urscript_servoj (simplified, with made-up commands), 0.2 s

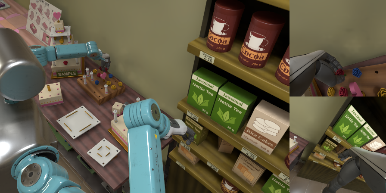R joints 126 76 -75 128 84 -97 59, 449 -330 397, 0 0 -100, 98 -18 0, 96, tips 15 -12 123, 21 106 124, 4 106 125. L joints 75 50 -68 63 44 -58 57, 666 483 85, 0 0 -100, -81 -58 0, 17, tips 15 -30 124, 23 -62 125, 6 -62 125. Torso joints 187. Base. Camera 112 -629 1007, 45 58 -68, 81 -59 3
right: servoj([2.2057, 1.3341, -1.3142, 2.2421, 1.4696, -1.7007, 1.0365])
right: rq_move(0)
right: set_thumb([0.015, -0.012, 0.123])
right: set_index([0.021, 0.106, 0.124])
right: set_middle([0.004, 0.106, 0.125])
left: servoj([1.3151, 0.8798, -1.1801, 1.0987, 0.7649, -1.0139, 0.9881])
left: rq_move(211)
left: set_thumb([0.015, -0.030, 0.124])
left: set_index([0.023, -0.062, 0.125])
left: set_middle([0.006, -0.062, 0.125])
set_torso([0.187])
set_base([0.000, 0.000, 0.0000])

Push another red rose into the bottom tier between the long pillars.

left: servoj([1.3739, 0.9444, -1.1899, 1.2203, 0.8025, -1.0987, 0.9857])
left: rq_move(249)
left: set_thumb([0.017, -0.052, 0.116])
left: set_index([0.022, -0.051, 0.121])
left: set_middle([0.006, -0.052, 0.121])
